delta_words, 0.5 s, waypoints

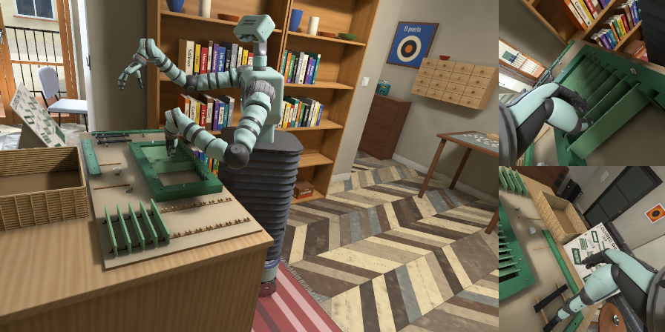R -510 300 1407, 0 100 0, -61 0 -79, 81, tips 13 -10 103, 18 89 104, 3 90 105. L -267 514 1180, 4 100 -5, 50 -7 -86, 13, tips 13 -28 104, 21 -52 106, 7 -54 106. Base. Camera 600, 5 40 91, 99 -13 0

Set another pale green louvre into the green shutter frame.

R right 1 near 1 tipaway 0t500500500i500500500m500500500 L right 3 up 31 near 148 tipaway 1 ccw 32 tipleft 2 close 1t500500501i499500499m499502499 B500500500
